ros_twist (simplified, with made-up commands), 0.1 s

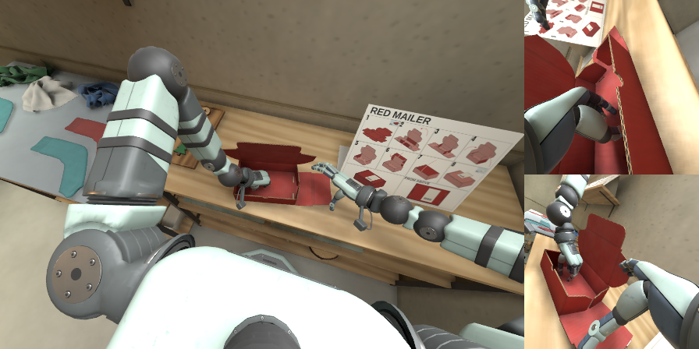R 402 -83 908, -1 58 -81, 66 61 43, 81, tips 13 -31 90, 18 109 91, 3 110 92, -11 110 89. L 397 114 795, 8 7 -99, -63 78 1, 15, tips 11 -20 105, 13 -57 105, 6 -36 62, -8 -34 55. Base. Head 18 62. Camera 112 18 1462, 45 14 -88, 30 -95 0

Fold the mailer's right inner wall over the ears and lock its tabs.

right_twist: {linear: {x: 0.000, y: 0.000, z: 0.000}, angular: {x: 0.00, y: 0.00, z: 0.00}}
right_gripper: {position: 0.081}
right_thumb: {thumb_x: 0.000, thumb_y: 0.071, thumb_z: 0.049}
right_index: {index_x: -0.020, index_y: -0.071, index_z: 0.051}
right_middle: {middle_x: 0.000, middle_y: -0.361, middle_z: -0.039}
right_ring: {ring_x: 0.000, ring_y: -0.310, ring_z: 0.040}
left_twist: {linear: {x: 0.000, y: 0.000, z: 0.000}, angular: {x: 0.00, y: 0.00, z: 0.00}}
left_gripper: {position: 0.020}
left_thumb: {thumb_x: 0.012, thumb_y: -0.009, thumb_z: 0.000}
left_index: {index_x: 0.003, index_y: -0.010, index_z: -0.001}
left_middle: {middle_x: 0.000, middle_y: 0.000, middle_z: 0.000}
left_ring: {ring_x: 0.000, ring_y: 0.000, ring_z: 0.000}
cmd_vel: {linear: {x: 0.000, y: 0.000}, angular: {z: 0.00}}
head: {pan: 0.00, tilt: 0.00}
